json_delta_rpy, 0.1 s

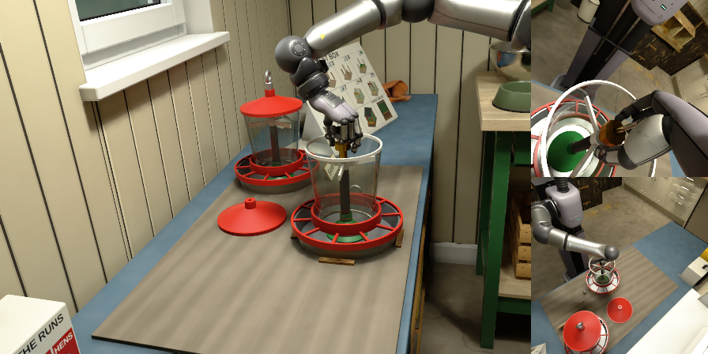R 455 -30 214, 2 -15 -99, -91 40 -8, 24, tips 13 14 104, 12 65 105, 5 36 62, -8 34 55. Base. Camera 256 930 569, 33 -86 -39, -94 -32 -10

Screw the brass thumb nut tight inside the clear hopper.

{"arm": {"position": {"x": 0.6, "y": 0.2, "z": -0.1}, "rotation": {"roll": -0.5, "pitch": 0.0, "yaw": 12.4}}}
